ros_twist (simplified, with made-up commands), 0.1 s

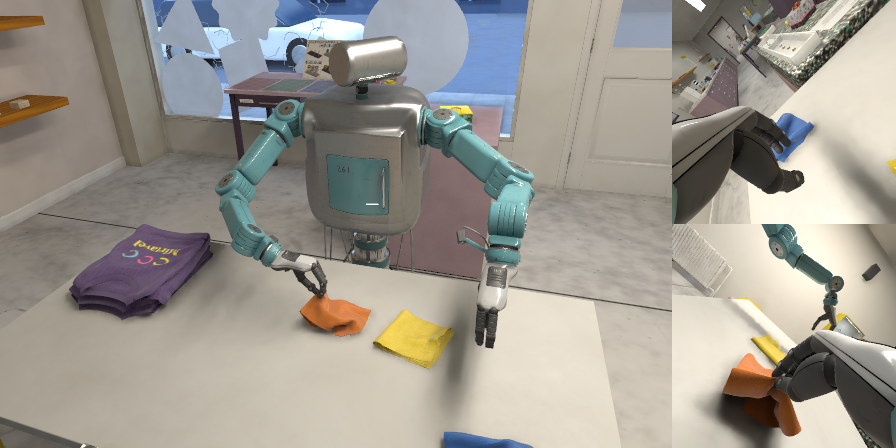R 540 15 876, 1 42 -91, 3 91 42, 0, tips 15 46 122, 23 55 125, 4 55 124. L 679 428 968, 0 0 -100, -100 0 0, 39, tips 15 -20 124, 21 -74 125, 4 -75 126. Base. Camera 1458 420 1618, -82 -31 -48, -33 94 -4

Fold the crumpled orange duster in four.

right_twist: {linear: {x: 0.003, y: -0.030, z: -0.049}, angular: {x: 0.04, y: 0.02, z: -0.01}}
right_gripper: {position: 0.000}
right_thumb: {thumb_x: 0.000, thumb_y: 0.000, thumb_z: 0.000}
right_index: {index_x: 0.000, index_y: 0.000, index_z: 0.000}
right_middle: {middle_x: 0.000, middle_y: 0.000, middle_z: 0.000}
left_twist: {linear: {x: 0.000, y: 0.000, z: 0.000}, angular: {x: 0.00, y: 0.00, z: 0.00}}
left_gripper: {position: 0.040}
left_thumb: {thumb_x: 0.000, thumb_y: 0.000, thumb_z: 0.000}
left_index: {index_x: 0.000, index_y: 0.000, index_z: 0.000}
left_middle: {middle_x: 0.000, middle_y: 0.000, middle_z: 0.000}
cmd_vel: {linear: {x: 0.000, y: 0.000}, angular: {z: 0.00}}
